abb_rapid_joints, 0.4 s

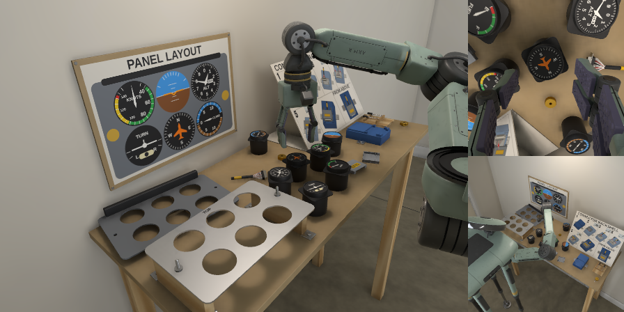R joints 76 113 -64 108 -59 105 -98, 610 -102 123, -1 0 -100, 64 77 0, 65. Torso joints 565. Base. Camera 198 537 459, 64 -63 -45, -72 -68 -7
MoveAbsJ [76.0,112.8,-64.1,108.4,-59.0,105.3,-98.0], vmax, fine, tool0;
g_MoveTo 64.8;
Set_torso [565.4];
Set_base [0.0,0.0,0.0];

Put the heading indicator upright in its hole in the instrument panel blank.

MoveAbsJ [76.6,110.1,-66.5,112.2,-61.7,102.6,-97.1], vmax, fine, tool0;
Set_base [-0.1,-0.1,0.0];
